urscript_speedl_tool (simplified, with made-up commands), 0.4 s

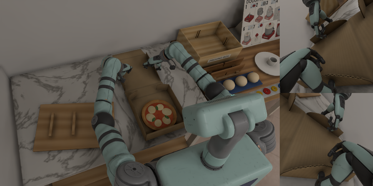R 152 983 825, -2 100 4, -99 -2 13, 29, tips 12 11 91, 13 68 92, 5 36 62. L 5 981 766, -1 100 4, -62 2 -79, 29, tips 10 -9 92, 13 -66 91, 5 -36 62. Base. Camera 1009, 7 83 56, 100 -9 0

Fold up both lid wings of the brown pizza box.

right: speedl(in_tool([0.013, 0.038, 0.021, -0.36, 0.01, 0.40]), a=5)
right: rq_move(173)
right: set_thumb([0.005, 0.002, -0.001])
right: set_index([0.000, 0.000, 0.000])
right: set_middle([0.000, 0.000, 0.000])
left: speedl(in_tool([0.012, -0.035, 0.021, 0.36, 0.00, -0.40]), a=5)
left: rq_move(175)
left: set_thumb([0.006, -0.004, -0.004])
left: set_index([0.000, 0.000, 0.000])
left: set_middle([0.000, 0.000, 0.000])
set_base([0.000, 0.000, 0.000])
